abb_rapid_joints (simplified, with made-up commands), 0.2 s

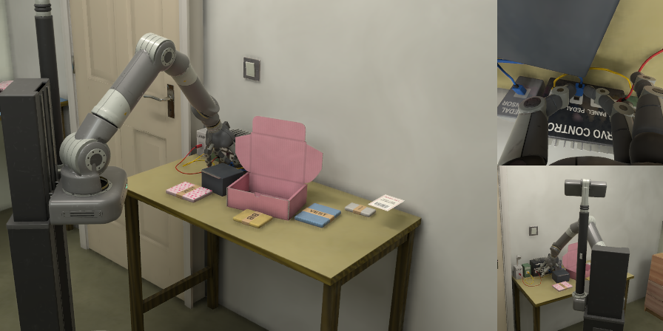R joints -39 40 15 98 -49 22 -60, 525 529 69, 36 32 -88, -77 64 -9, 12, tips 0 -19 176, 30 95 176, 0 16 178, -30 94 176. Torso joints 709. Camera 407 -1860 987, 7 93 -37, 100 -7 2
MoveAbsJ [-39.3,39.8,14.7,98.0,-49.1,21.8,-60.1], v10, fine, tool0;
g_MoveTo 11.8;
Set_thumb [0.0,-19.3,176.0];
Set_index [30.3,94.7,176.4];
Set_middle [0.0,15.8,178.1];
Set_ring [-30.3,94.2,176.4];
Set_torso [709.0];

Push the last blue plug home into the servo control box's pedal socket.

MoveAbsJ [-39.5,40.1,14.3,97.9,-49.3,21.3,-59.7], v20, fine, tool0;
g_MoveTo 0.5;
Set_thumb [0.0,-5.5,170.9];
Set_index [30.3,94.3,176.6];
Set_middle [0.0,-5.2,169.0];
Set_ring [-30.3,94.9,176.5];
